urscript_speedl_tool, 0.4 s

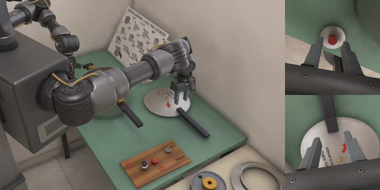R 212 900 1104, 0 100 0, -83 1 -55, 42. L -322 944 1163, 0 100 0, 73 0 -69, 34. Base. Camera 988, 2 62 78, 100 -3 0

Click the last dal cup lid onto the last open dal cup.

speedl(in_tool([0.000, 0.000, 0.000, 0.00, 0.00, 0.00]), a=5) # right
rq_move(157) # right
speedl(in_tool([0.000, 0.001, 0.044, 0.00, 0.00, 0.00]), a=5) # left
rq_move(175) # left
set_base([0.000, 0.000, 0.000])
